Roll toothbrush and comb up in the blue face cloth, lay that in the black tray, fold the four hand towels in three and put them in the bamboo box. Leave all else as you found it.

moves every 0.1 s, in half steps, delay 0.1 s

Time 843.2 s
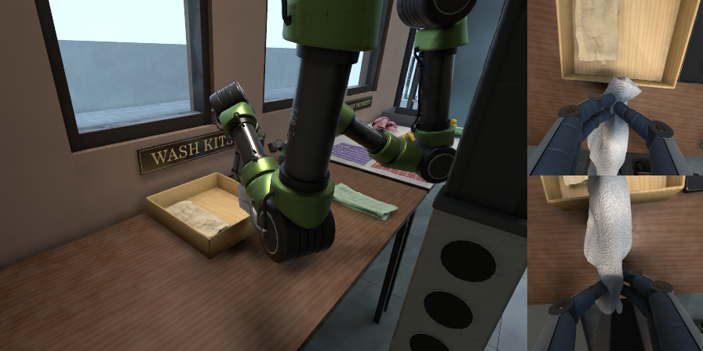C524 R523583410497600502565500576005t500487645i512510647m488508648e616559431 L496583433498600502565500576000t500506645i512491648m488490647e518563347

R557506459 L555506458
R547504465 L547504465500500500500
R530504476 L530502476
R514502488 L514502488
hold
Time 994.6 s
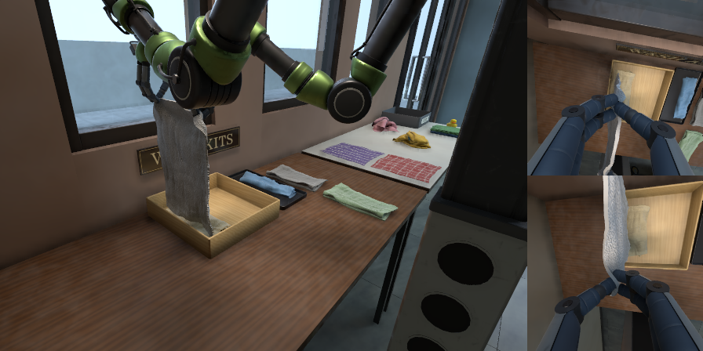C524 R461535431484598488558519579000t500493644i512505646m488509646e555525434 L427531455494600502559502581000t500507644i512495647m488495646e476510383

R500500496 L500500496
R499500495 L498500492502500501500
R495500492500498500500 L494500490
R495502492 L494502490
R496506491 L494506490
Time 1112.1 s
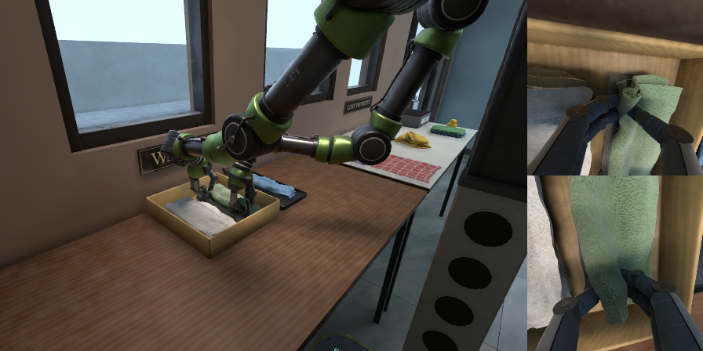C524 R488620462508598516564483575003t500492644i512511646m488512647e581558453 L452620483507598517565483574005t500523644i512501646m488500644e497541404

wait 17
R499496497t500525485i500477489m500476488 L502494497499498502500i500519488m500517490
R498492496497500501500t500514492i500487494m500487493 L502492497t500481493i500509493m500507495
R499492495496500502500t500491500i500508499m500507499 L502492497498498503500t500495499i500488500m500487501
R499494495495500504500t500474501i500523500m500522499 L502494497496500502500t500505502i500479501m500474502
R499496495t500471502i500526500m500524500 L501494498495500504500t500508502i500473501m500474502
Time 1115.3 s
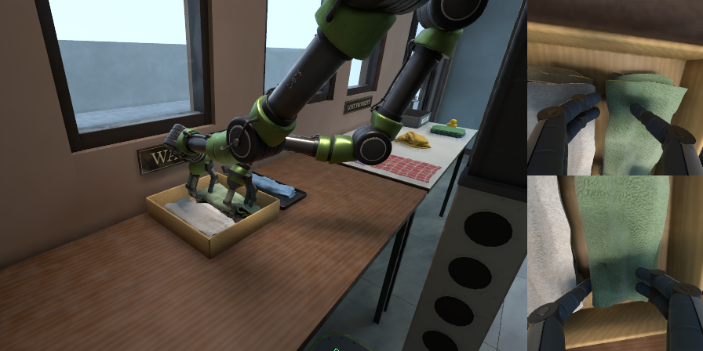C524 R486618459502600509565492576055t500463646i512536647m488536646e581559453 L451618482500600509564493576040t500529646i512472647m488472647e499542404

R500498496496498502500 L501494498496500502500
R500498496
R501498498499500502500
R501498498
hold
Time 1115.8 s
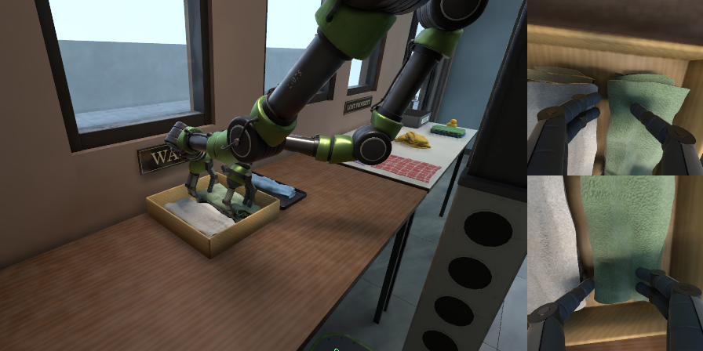C524 R485618459501600507565495576055t500463646i512536647m488536646e581559454 L451617482499600507565495576040t500529646i512472647m488472647e499542404

hold
R503492499t500492500i500508500m500509500 L504492498t500508500i500492500m500492500
R503486499499500502500t500483500i500517500m500517500 L502486497499500502500t500516500i500483500m500484500
R503478499t500476500i500524500m500524500 L502478497t500523500i500476500m500476500
R503474499496500502500t500474500i500525500m500525500 L503474499498500503500t500527500i500473500m500473500
R503470499t500479500i500520500m500520500 L504470498t500527500i500476500m500472500
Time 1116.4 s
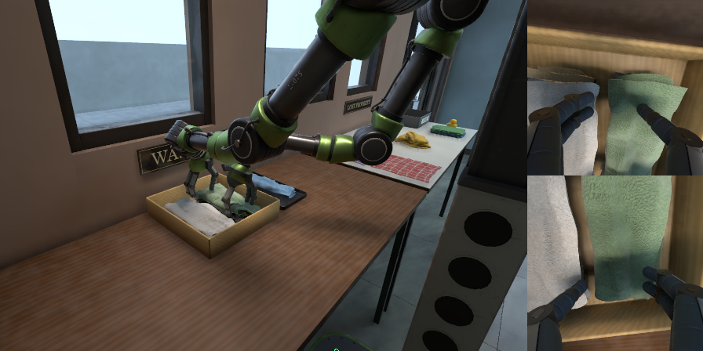C524 R485616459500600506565495576084t500449646i512550647m488550647e582559453 L450616482499600507565495576067t500543646i512459647m488459647e500543404

R503466499496500502500m500512500 L504468498496500502500t500521500i500480500m500480500
R502464497t500492499i500509499m500509499 L502466497496500502500i500486500m500486500
R502462497496500502500 L501464498496500502500t500508499i500490499m500492499
R504462498496500502500 L501462498496500502500
R504462498 L502462497496500502500
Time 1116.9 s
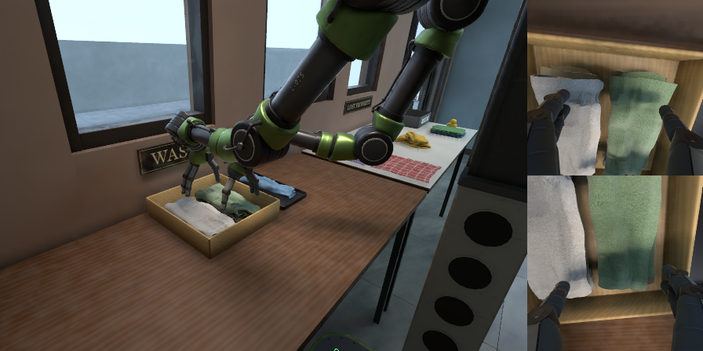C524 R485609458499600504565498576126t500426645i512573646m488572646e582559454 L451609481497600505565498576126t500572646i512429647m488428647e501544403

R505462499499500502500t500499500m500501500 L503462495
R505462499499500502500 L503464495
R508464498 L501464494
R510464499 L502464492
R510464499 L503464490
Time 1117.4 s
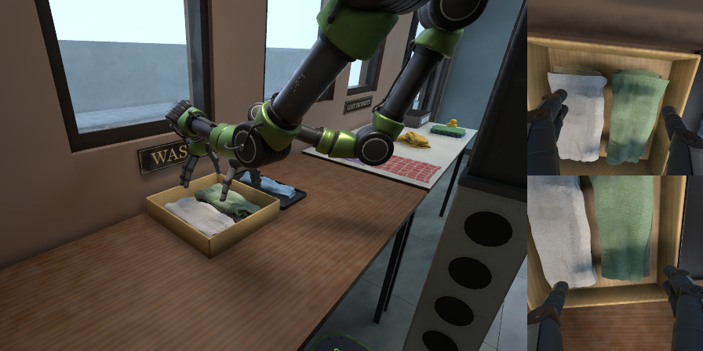C524 R486601458497600502565500576126t500425645i512574646m488574646e583559454 L451601481496600503565500576126t500575645i512427647m488426647e502545403

R510464499 L503464490
R509464496 L502464492
R509464496 L502464492
R508468498 L502468492
R508470498 L502470492
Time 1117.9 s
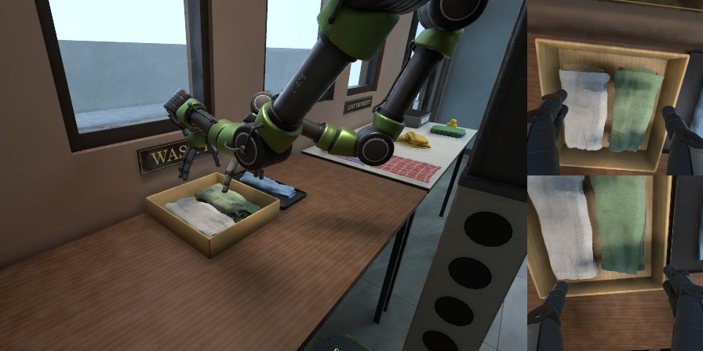C524 R488593458497600502565500576126t500425645i512574646m488574646e583559454 L451593479496600504565500576126t500575645i512427647m488426647e502545402

R507474500 L503476495
R505478499 L503478495
R505486499
hold
hold
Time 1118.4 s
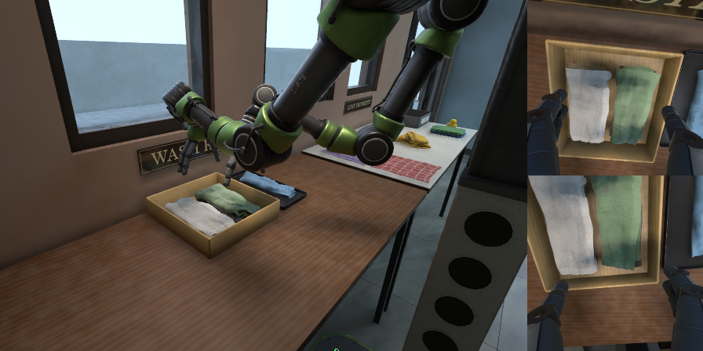C524 R489588458497600502565500576126t500425645i512574646m488574646e583559454 L451588478496600503565500576126t500575645i512427647m488426647e502545401

hold
L498496492503500499500
L496496484504500498500
L491496472505498496500
L488494465506498494500
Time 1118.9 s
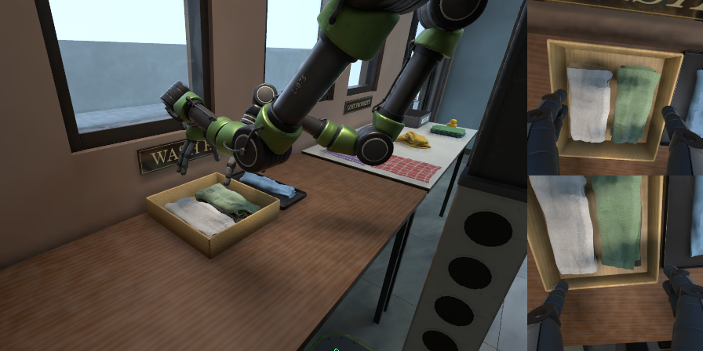C524 R489588458497600502565500576126t500425645i512574646m488574646e583559454 L450588476497600505565498576126t500575645i512427647m488426647e502546400

L487494460510496492500
L486494457511496490500
L484494453511496490500
L482492452511496490500
L483492450512496491500
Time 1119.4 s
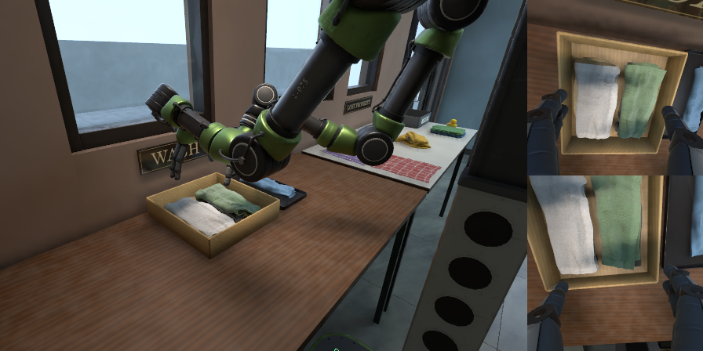C524 R489588458497600502565500576126t500425645i512574646m488574646e583559454 L447587467503599512562489578126t500575645i512427647m488426647e501548395

L486494452512494491500
L489496452511494490500
L492498451511494490500
L495500453512494488500
L500502453512492488500
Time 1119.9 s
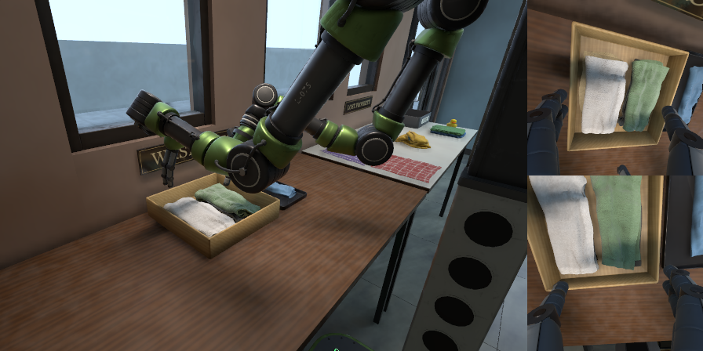C524 R489588458497600502565500576126t500425645i512574646m488574646e583559454 L444586457509597521558477579126t500575645i512427647m488426647e501551387

L502504454510492487500
L504504454510492487500
L504504454511492486500
L505504456513492487500
L506504459512492488500
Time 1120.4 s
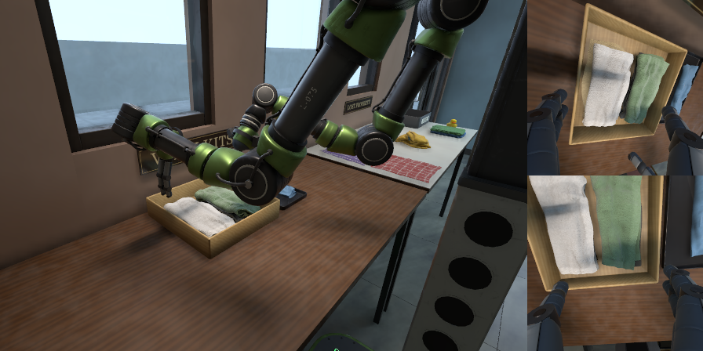C524 R489588458497600502565500576126t500425645i512574646m488574646e583559454 L444587446518593531549464579126t500575645i512427647m488426647e504554379

L505504464511494490500
L505504468508494491500
L504502474504496493500
hold
L504500493501500498500
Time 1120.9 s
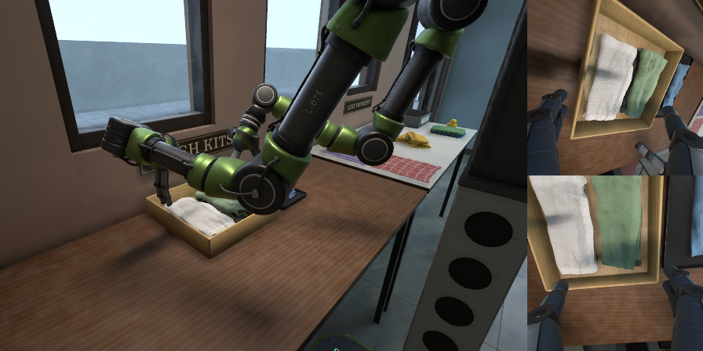C524 R489588457497600502565500576126t500425645i512574646m488574646e583559454 L445588440523590537543456579126t500575645i512427647m488426647e505555376

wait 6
L503498502
hold
hold
hold
R502502501t500505500i500495500m500495500
